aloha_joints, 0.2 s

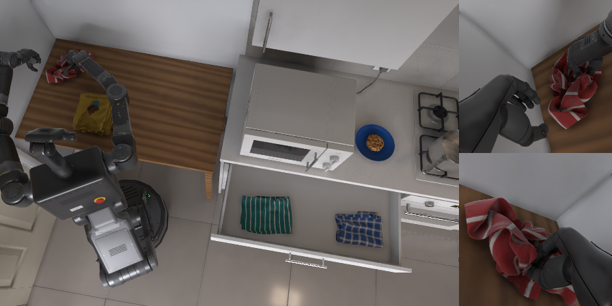R joints 93 13 -86 38 88 -41 -5, 775 -95 810, 13 7 -99, 87 47 15, 0, tips 13 38 124, 25 50 125, 5 55 125, -10 40 58, -21 40 53. L joints 103 7 -72 37 74 -67 4, 744 58 947, 0 0 -100, -91 42 0, 35, tips 15 -22 124, 21 -72 126, 4 -72 125, -13 -72 121, -28 -74 109. Torso joints 180. Base. Camera -524 -402 2441, 29 -17 -94, -39 -92 5
[1.801, 0.116, -1.256, 0.641, 1.298, -1.166, 0.077, 0.37, 0.015, -0.022, 0.124, 0.021, -0.072, 0.126, 0.004, -0.072, 0.125, -0.013, -0.072, 0.121, -0.028, -0.074, 0.109, 1.616, 0.230, -1.499, 0.660, 1.528, -0.707, -0.092, 0.00, 0.013, 0.038, 0.124, 0.025, 0.050, 0.125, 0.005, 0.055, 0.125, -0.010, 0.040, 0.058, -0.021, 0.040, 0.053, 0.180, 0.000, 0.000, 0.000]

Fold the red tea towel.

[1.800, 0.117, -1.256, 0.642, 1.297, -1.166, 0.078, 0.37, 0.015, -0.022, 0.124, 0.021, -0.072, 0.125, 0.004, -0.072, 0.125, -0.013, -0.072, 0.121, -0.028, -0.074, 0.109, 1.642, 0.275, -1.501, 0.734, 1.511, -0.734, -0.050, 0.00, 0.020, 0.076, 0.104, 0.018, 0.032, 0.116, 0.005, 0.036, 0.115, -0.011, 0.041, 0.057, -0.021, 0.041, 0.052, 0.180, 0.000, 0.000, 0.000]
